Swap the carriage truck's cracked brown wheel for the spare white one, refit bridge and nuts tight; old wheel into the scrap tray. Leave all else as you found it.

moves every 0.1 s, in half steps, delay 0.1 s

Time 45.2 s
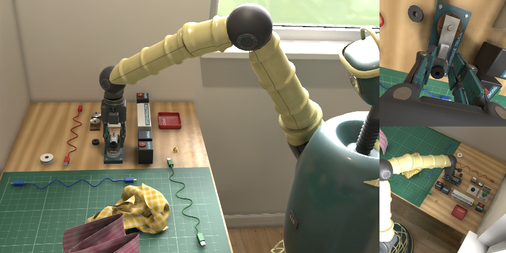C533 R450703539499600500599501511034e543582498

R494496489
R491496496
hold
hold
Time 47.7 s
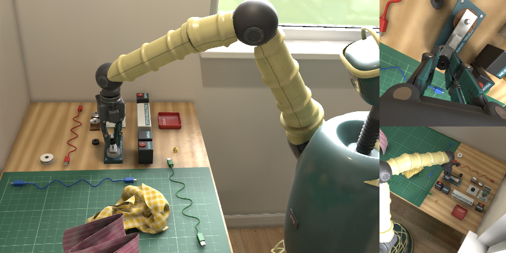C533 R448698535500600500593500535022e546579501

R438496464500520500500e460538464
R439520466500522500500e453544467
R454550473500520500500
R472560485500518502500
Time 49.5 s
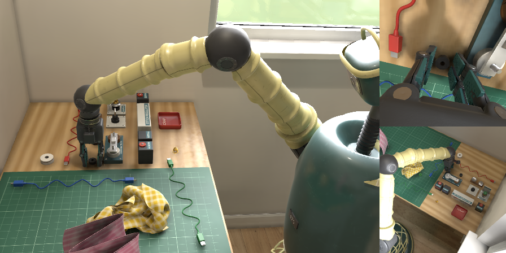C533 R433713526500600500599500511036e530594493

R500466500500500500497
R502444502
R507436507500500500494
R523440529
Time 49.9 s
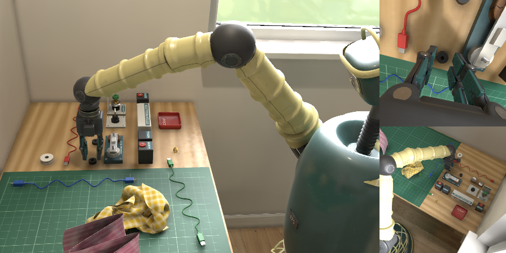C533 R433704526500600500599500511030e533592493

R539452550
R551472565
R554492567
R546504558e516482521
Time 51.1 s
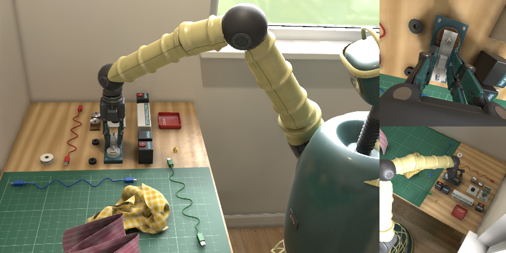C533 R448703545500600500599500511029e540583502

R500500500
hold
hold
hold
R500474500
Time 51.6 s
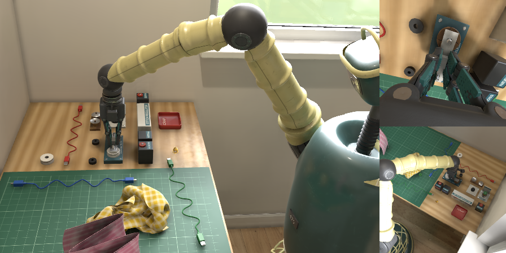C533 R447703545500600499599500512013e540583502

R496452497
R472454488
R443474481
R419494474
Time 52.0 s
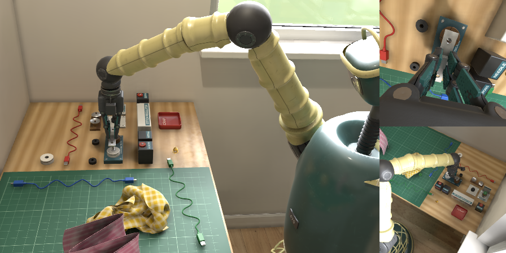C533 R445696544500600500599500512013e541582502

R412504473
R418524472
R429546476
R458556486
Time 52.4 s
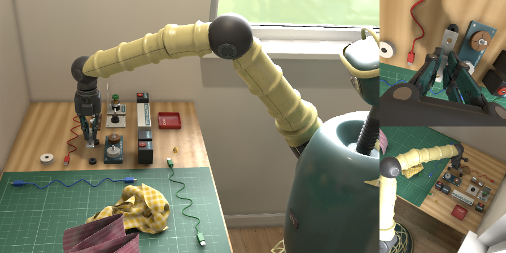C533 R427697538501600500599499512013e530591502

R487552495
R500542500
R502534500502502502500
R500524500
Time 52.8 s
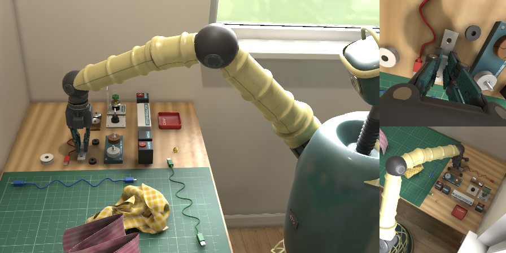C533 R422708537500600499599500512013e523597502

R502512498500500500514
hold
hold
hold
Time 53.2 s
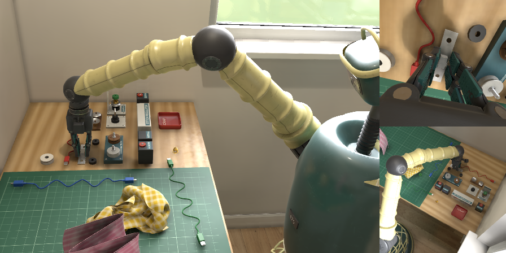C533 R422712536500600500599500511028e522599502

hold
hold
R500484500
R500466500500500500509
R504448501e518484493
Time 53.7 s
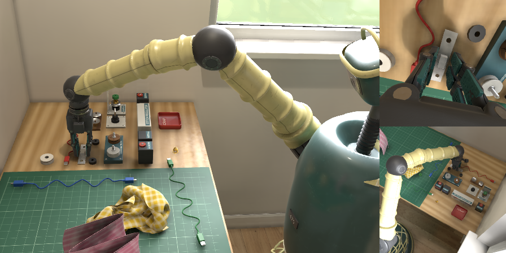C533 R422711537500600500599500511027e522598502

R511442506500500500519
R530446522
R550458538500500500509
R562476547
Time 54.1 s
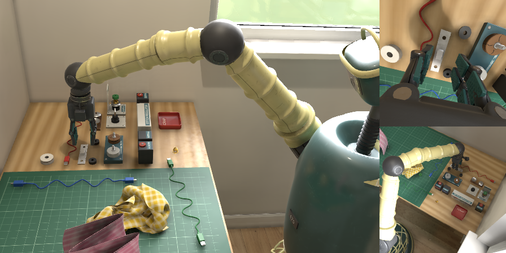C533 R425699539500600500599500511046e528593502

R568492548
R570504550
R566512549
R548522536
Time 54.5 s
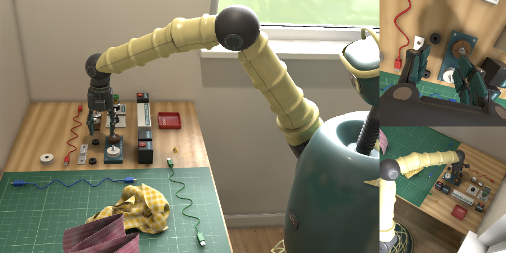C533 R439697549499600500599501511056e537584506

R527532519
R511544506
R504552501
R500538500
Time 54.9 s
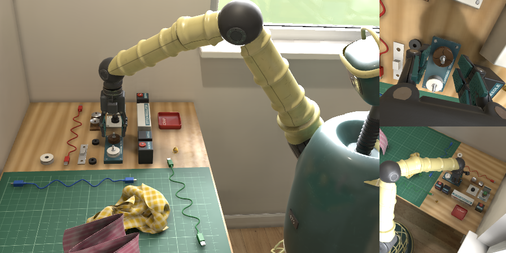C533 R446704555500600500599500511056e537583509

R500518500
hold
hold
R500500500500500500476
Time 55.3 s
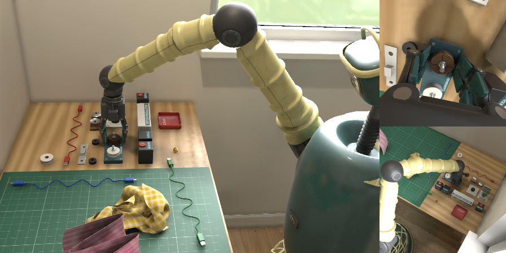C533 R446709555500600500599500511056e535585510

hold
hold
hold
hold
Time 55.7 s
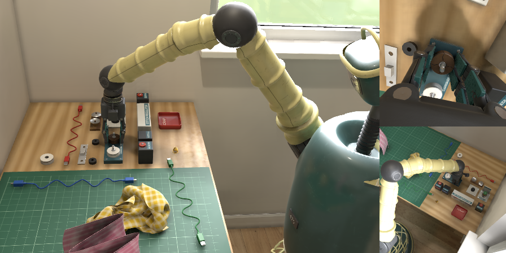C533 R446709555500600500599500511040e535585510

hold
R500482498
R500466498
R502450500
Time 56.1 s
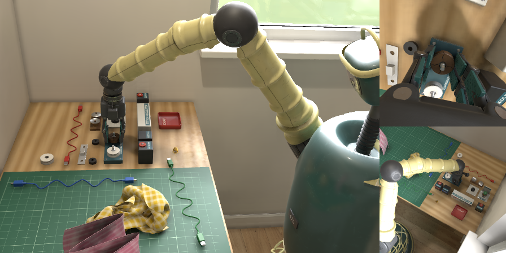C533 R446707555500600500599500511040e535585510

R504444501
R511440508e526482491
R524442521
R545458539
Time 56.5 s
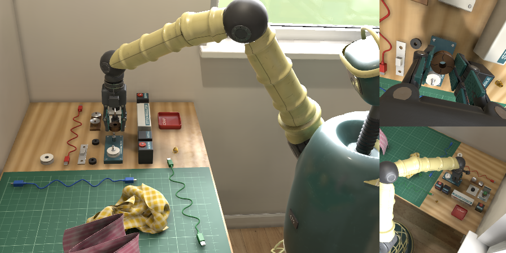C533 R448695556500600500599500511040e541581508

R563476555
R572490561
R576496561
R576500561
